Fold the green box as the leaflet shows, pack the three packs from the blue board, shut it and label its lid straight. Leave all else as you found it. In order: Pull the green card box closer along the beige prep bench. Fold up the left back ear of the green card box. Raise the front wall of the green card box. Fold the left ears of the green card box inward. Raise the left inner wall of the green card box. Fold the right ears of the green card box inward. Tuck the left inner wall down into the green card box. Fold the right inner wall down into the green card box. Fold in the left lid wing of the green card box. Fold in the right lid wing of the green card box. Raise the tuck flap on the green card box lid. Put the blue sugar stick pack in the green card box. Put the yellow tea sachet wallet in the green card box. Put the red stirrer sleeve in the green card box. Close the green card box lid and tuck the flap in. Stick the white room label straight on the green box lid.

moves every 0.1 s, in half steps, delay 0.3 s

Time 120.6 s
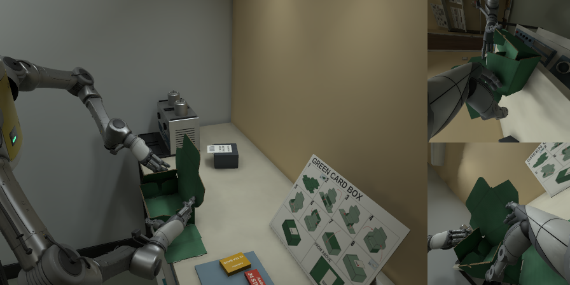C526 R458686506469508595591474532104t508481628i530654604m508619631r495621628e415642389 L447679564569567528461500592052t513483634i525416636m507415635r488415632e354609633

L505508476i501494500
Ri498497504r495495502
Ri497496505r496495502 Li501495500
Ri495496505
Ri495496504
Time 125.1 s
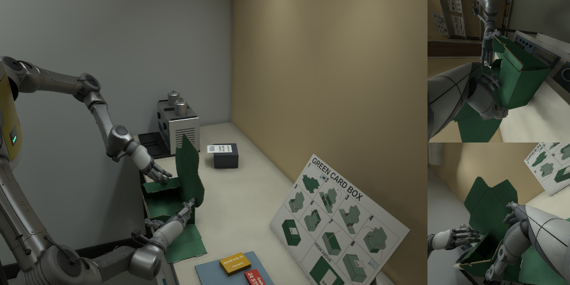C526 R457686505468508594591476533104t508482628i526653606m509620631r497624627e414641388 L450682554570567525466500594049t513482634i524417635m506416636r488417632e359615628

Ri509504497 L504534514t500501500i501506500m500506500r500505500
Ri510508491 L501526513t500497499i500503499m500501499r500504500
Ri508507492 L502522514t500494498i500505499m500501499
R500504500i504506492 L502522519t500493498
R501500502500500500500i497506493 L502522521504500498500t500496499
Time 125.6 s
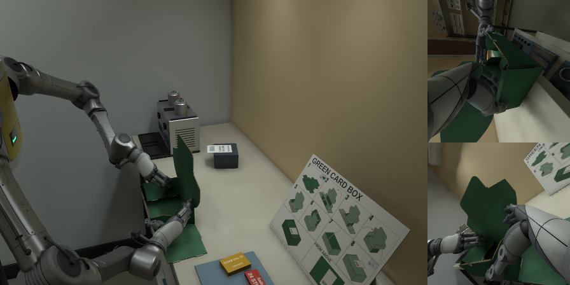C526 R457687505468508594592477533104t508482628i530648611m509619631r497623627e415641388 L452690555570567526465501594030t515473634i524425636m506428636r488429632e357622626

R503498503501500493500i492505494r499499500 L505524522505498496500t500497499
R504494505502500490500i491502499 L505524517506498493500t500496499
R503492503504500489500i491496505 L503522512508500492500t500493499i501507499m500501500
R501490502504500489500i497495506r501500500 L501518508505500496500t500492499i501508499
R501490502503500492500i502497504 Lt500491498i501509498
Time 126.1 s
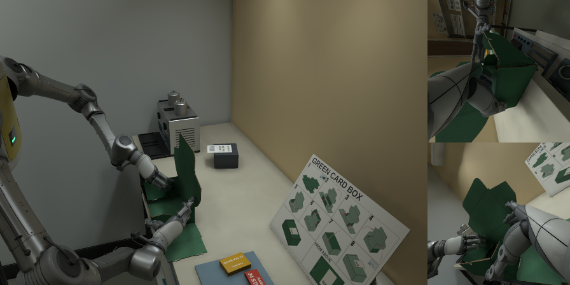C526 R457686505469509595590472533104t508482628i530657601m508619631r495622627e415642389 L453693557572564526465502594029t515471633i523423636m506428635r488432631e353626625

R501494502502500495500 L501514508503498501500t501490497m500501499
Ri503500501 Lt501489497i501510498
Lt501488497m500501499
R500500500 Lt501487497i501511498m500501500
Lt501486497i500512498m500502500
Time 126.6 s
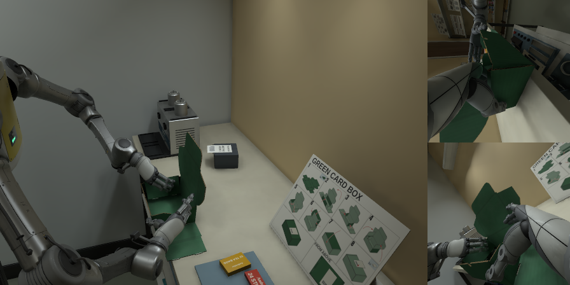C526 R458684505469508595588465532104t508482628i527653607m508619632r494622627e415642390 L453694558574561527465502594028t515470633i523424635m506429634r488432631e351629624

Lt501485496
Lt501484496i500513498
Lt501482495
Lt501481495i500514497m500503499
Lt501480494i500515497
Lt502479494
Lt502478493i500516496
Lt502477492i500517496m500504498
Lt502477492
L502514504504500500500t502476492i500518496
L504516500504500498500t502476492m500505499e508508492
L504516500504498498500t502476492
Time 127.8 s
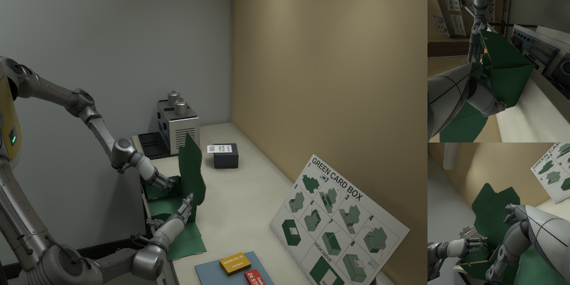C526 R458685505469508595588465532104t508482628i528653607m508619632r494622627e415642390 L453694558574561527465501594026t515469633i523424635m506430634r488432631e351629624

Lt502475492
Lt502475492
Lt502474492
Lt502474491
Lt502474491
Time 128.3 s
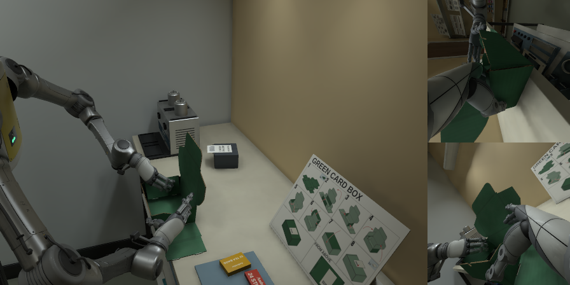C526 R458684505469508595588465532104t508482628i528653607m508619632r494622627e415643390 L453694557575560528465501594026t515470634i523426635m506431634r488432631e351629623

Lt502474491
Lt502474491
Lt502474491
L505512502t502474492
L505510502t502474492
L503510503t502474491
Lt502474491
R497498499 Lt502474492
Lt502474492
Lt502474492
